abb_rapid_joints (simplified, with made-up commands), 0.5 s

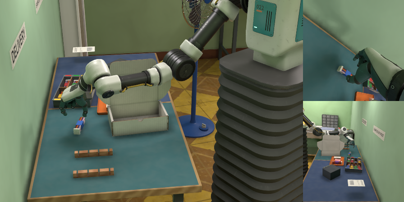R joints 34 12 59 -25 -71 37, 567 -444 91, -16 -21 -97, 73 -68 2, 38, tips 15 10 124, 15 83 125, 6 44 74, -10 40 66, -21 39 59. Torso joints 420. Base. Camera 1217 879 881, -54 -71 -46, -79 61 -1
MoveAbsJ [34.1,12.3,58.8,-24.7,-70.6,36.9], v10, fine, tool0;
g_MoveTo 38.3;
Set_thumb [14.7,10.0,124.2];
Set_index [15.1,83.0,125.4];
Set_middle [5.9,43.6,74.3];
Set_ring [-9.7,40.4,65.8];
Set_little [-21.4,38.9,59.3];
Set_torso [419.7];
Set_base [0.0,0.0,0.0];

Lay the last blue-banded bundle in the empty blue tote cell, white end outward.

MoveAbsJ [33.6,11.4,53.0,-26.9,-64.8,40.6], v80, fine, tool0;
g_MoveTo 38.4;
Set_thumb [15.4,9.9,123.7];
Set_index [15.8,83.8,125.0];
Set_middle [5.8,43.7,73.6];
Set_ring [-9.7,40.5,65.9];
Set_little [-20.7,38.8,59.3];
Set_base [-0.1,-0.2,0.0];
